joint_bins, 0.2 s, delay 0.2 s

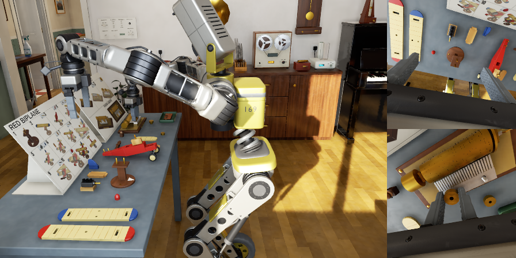R joints 97 62 -106 86 -86 80 39, 476 -386 60, 0 0 -100, -27 -96 0, 24. L joints 128 30 -115 68 -59 99 -147, 511 214 306, 0 0 -100, 0 -100 0, 110. Torso joints 309. Base. Camera 98 1184 612, 4 -93 -37, -100 -3 -3

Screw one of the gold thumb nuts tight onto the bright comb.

128 127 127 127 128 127 219 28 128 128 128 128 128 128 128 255 129 128 128 128
